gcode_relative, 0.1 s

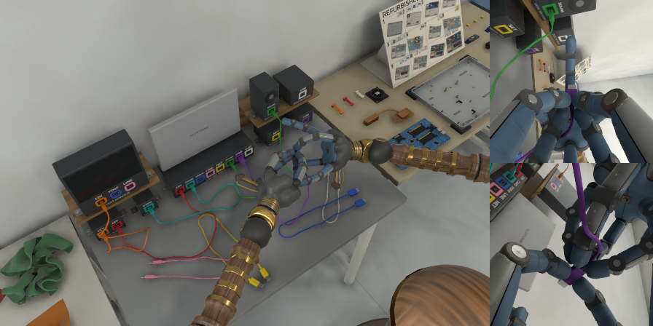R 691 -6 190, 43 87 22, -12 -18 98, 11, tips 0 -15 162, 116 0 177, 0 16 162, -116 0 177. L 671 12 190, 53 -85 -7, 51 25 82, 10, tips 0 14 179, 14 0 179, 0 -16 179, -17 1 179. Base. Camera 87 520 1184, 52 -31 -80, -56 -83 -5

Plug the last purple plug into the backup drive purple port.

T1 G91 G1 X0.0 Y0.0 Z0.0 A0.0 B0.0 C0.0 S0.0
T2 G91 G1 X-0.7 Y-0.6 Z0.0 A0.0 B0.0 C0.0 S0.0
T2 M100 (thumb) 0.0 -4.4 -2.9
T2 M100 (index) -6.7 0.0 -4.5
T2 M100 (middle) 0.3 10.0 -4.6
T2 M100 (ring) 9.6 -0.2 -4.5
